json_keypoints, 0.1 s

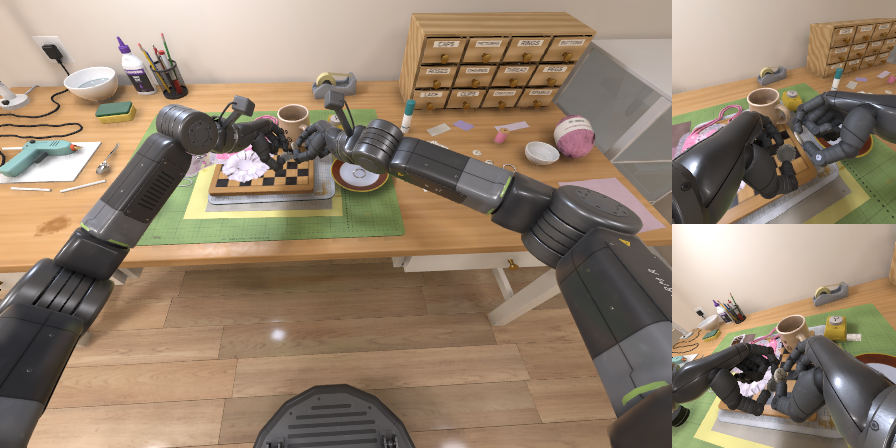R 649 60 119, 8 83 -55, 99 -12 -3, 8, tips 18 29 106, 18 61 108, 6 43 69, -10 41 62, -21 39 56. L 649 81 98, -2 -57 -82, -99 12 -6, 15, tips 17 -25 106, 17 -66 108, 6 -43 71, -10 -41 62, -21 -39 56. Camera 149 -4 516, 59 -4 -81, -5 -100 1
{"right": {"points": [639.1, -40.2, 184.8, 635.2, 61.2, 119.2, 663.0, 57.9, 118.3], "thumb": [17.6, 29.4, 106.2], "index": [17.9, 61.4, 108.1], "middle": [6.4, 43.4, 69.2], "ring": [-9.6, 40.8, 61.8], "little": [-20.9, 39.3, 56.4]}, "left": {"points": [651.2, 148.7, 197.3, 631.4, 82.8, 97.4, 666.2, 78.6, 99.4], "thumb": [17.2, -24.6, 106.1], "index": [17.3, -66.0, 108.2], "middle": [6.3, -43.4, 70.6], "ring": [-9.5, -41.0, 62.4], "little": [-21.2, -39.3, 56.4]}}

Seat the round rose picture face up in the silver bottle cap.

{"right": {"points": [640.6, -36.3, 181.2, 636.4, 68.0, 120.7, 662.0, 65.7, 120.4], "thumb": [17.6, 29.9, 105.4], "index": [18.0, 58.4, 106.9], "middle": [6.3, 43.4, 69.8], "ring": [-9.7, 41.0, 62.0], "little": [-21.0, 39.3, 56.9]}, "left": {"points": [651.7, 144.5, 197.4, 632.7, 77.8, 98.0, 666.5, 74.1, 99.8], "thumb": [17.0, -25.1, 105.8], "index": [17.4, -64.8, 107.1], "middle": [6.3, -43.4, 71.3], "ring": [-9.6, -41.2, 62.3], "little": [-20.8, -39.3, 56.7]}}
